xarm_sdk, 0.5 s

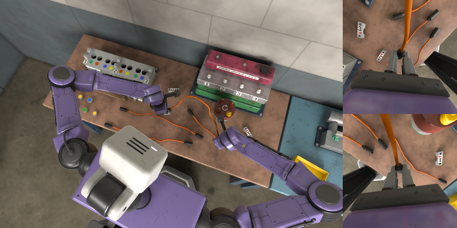R 398 -160 136, 15 14 -98, 80 -60 4, 17. L 424 130 146, 10 -18 -98, -86 -52 0, 17. Base. Camera 102 -110 1206, 28 19 -94, 43 -90 -5
right.set_servo_cartesian([398.0, -160.1, 135.7, 177.7, -11.5, 53.3])
right.set_gripper_position(156)
left.set_servo_cartesian([423.6, 129.5, 145.9, 179.7, -11.9, -58.9])
left.set_gripper_position(155)
base.move(0.0, 0.0, 0.0)

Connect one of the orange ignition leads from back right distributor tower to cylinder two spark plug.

right.set_servo_cartesian([442.0, -170.7, 185.2, 175.6, -27.2, 36.8])
right.set_gripper_position(0)
left.set_servo_cartesian([518.9, 64.9, 214.5, 180.1, -28.0, -57.4])
left.set_gripper_position(0)
base.move(-0.2, 0.0, 0.0)
